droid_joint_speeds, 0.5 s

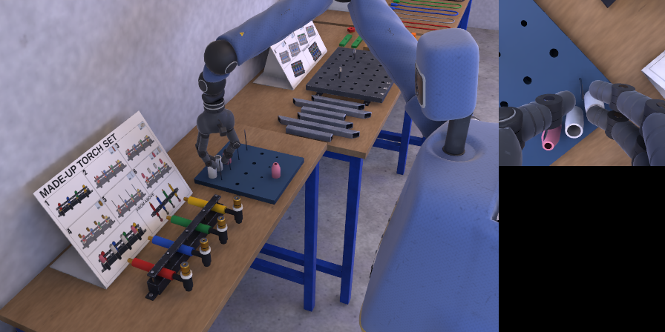R joints 128 27 -121 108 -68 27 120, 732 -110 78, 2 0 -100, 68 74 1, 13, tips 0 -18 177, 15 17 178, -15 17 178. Torso joints 505. Base. Camera -79 963 998, 45 -68 -58, -86 -52 -5

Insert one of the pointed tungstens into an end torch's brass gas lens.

[0.00, 0.00, 0.00, 0.00, 0.00, 0.00, 0.00, 1.00, 0.000, 0.013, 0.000, 0.000, -0.008, 0.000, 0.000, -0.012, 0.000, 0.000, 0.000, 0.000, 0.000]
